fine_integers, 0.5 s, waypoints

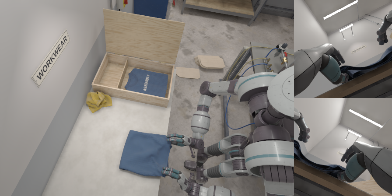R 424 8 896, 98 15 -10, 10 1 99, 46, tips 21 25 153, 29 90 154, 6 93 154. L 425 222 897, 98 -17 -11, -10 2 -99, 45, tips 22 -26 153, 29 -91 154, 6 -92 154. Base. Camera 572 498 2146, 5 -54 -84, -98 -19 6
42406,793,89589,12055,14048,12687,4591,2141,2531,15295,2938,8997,15441,596,9327,15416,42542,22212,89749,-11964,14171,-12763,4493,2200,-2586,15270,2938,-9073,15396,595,-9165,15424,0,0,0

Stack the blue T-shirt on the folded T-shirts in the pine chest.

42781,785,90265,12356,14320,12532,3613,2162,2994,15283,2985,8669,15433,598,8924,15365,42842,22244,90391,-12193,14440,-12565,3310,2162,-3112,15262,2936,-8656,15385,597,-8766,15410,19,-3,0
